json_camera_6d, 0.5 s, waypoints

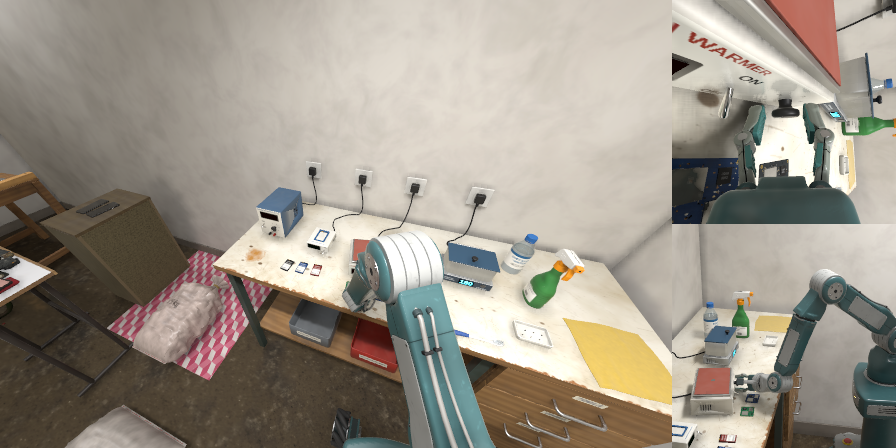R 197 194 813, 68 -12 72, 50 -64 -58, 35. Camera 1495, 0 -78 -62
{"arm": {"position": [0.197, 0.194, 0.813], "rotation": [-0.530, -0.760, 0.375, 0.505, -0.639, -0.581], "gripper": 0.035}}

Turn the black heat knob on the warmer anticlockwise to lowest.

{"arm": {"position": [0.176, 0.200, 0.766], "rotation": [-0.531, -0.760, 0.375, 0.504, -0.639, -0.581], "gripper": 0.034}}
